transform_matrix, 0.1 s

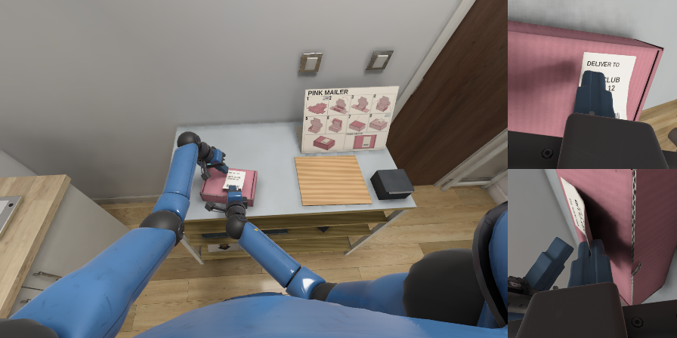R 549 12 102, 88 3 -48, -48 13 -87, 0. L 640 34 113, 6 -45 -89, -24 -87 43, 0. Base. Head -8 56. Camera 101 -10 887, 56 -8 -83, -14 -99 0
right matrix: -0.036 -0.481 0.876 0.549 -0.991 0.129 0.030 0.012 -0.128 -0.867 -0.481 0.102; gripper: 0.000
left matrix: 0.970 -0.237 0.060 0.640 -0.185 -0.874 -0.450 0.034 0.159 0.425 -0.891 0.113; gripper: 0.000
base: 0.000 0.000 0.000
head: -0.141 0.970

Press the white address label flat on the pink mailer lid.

right matrix: -0.036 -0.481 0.876 0.548 -0.991 0.130 0.031 0.012 -0.129 -0.867 -0.482 0.096
left matrix: 0.970 -0.237 0.061 0.633 -0.185 -0.873 -0.450 0.007 0.160 0.425 -0.891 0.105
